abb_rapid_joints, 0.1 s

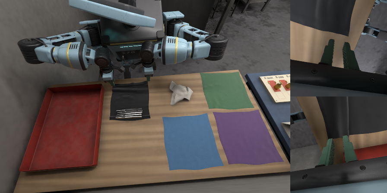R joints 150 43 -104 137 -72 79 1, 340 -155 918, -1 0 -100, 100 -1 -1, 20. L joints 141 26 -92 131 -74 84 14, 330 66 921, 1 -1 -100, -100 0 -1, 20. Torso joints 325. Base. Camera 862 28 1597, -51 1 -86, 8 100 -4
T_ROB_R: MoveAbsJ [150.2,43.2,-103.8,137.3,-71.6,79.4,0.6], vmax, fine, tool0;
T_ROB_R: g_MoveTo 20.0;
T_ROB_L: MoveAbsJ [140.7,26.0,-92.2,131.1,-74.2,83.6,13.8], vmax, fine, tool0;
T_ROB_L: g_MoveTo 19.9;
Set_torso [325.2];
Set_base [0.0,0.0,0.0];

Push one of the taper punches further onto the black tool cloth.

T_ROB_R: MoveAbsJ [150.2,43.0,-103.6,136.9,-71.3,79.6,0.5], vmax, fine, tool0;
T_ROB_L: MoveAbsJ [140.8,26.1,-91.9,130.9,-73.8,83.9,13.6], vmax, fine, tool0;
Set_base [0.1,0.1,0.0];
